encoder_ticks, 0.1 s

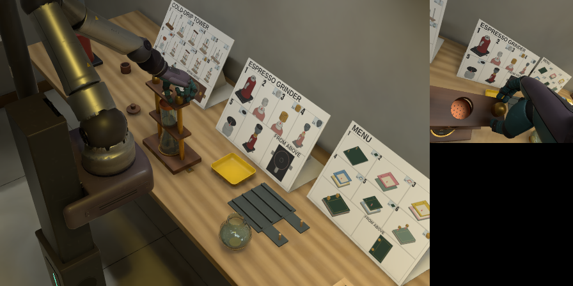R joints -92 44 -58 120 4 19 67, 419 217 288, 0 0 -100, 92 -39 0, 39, tips 15 20 125, 24 74 125, 6 74 125, -10 40 66, -22 39 60. Torso joints 824. Base. Camera -359 -1049 1377, 44 61 -65, 81 -59 0
997,2544,1385,3418,2093,2259,2807,39,15,20,125,24,74,125,6,74,125,-10,40,66,-22,39,60,824,0,0,2048

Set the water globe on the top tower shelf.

991,2534,1375,3418,2088,2268,2803,42,15,15,125,24,79,125,6,79,125,-10,40,66,-21,39,60,824,0,0,2048
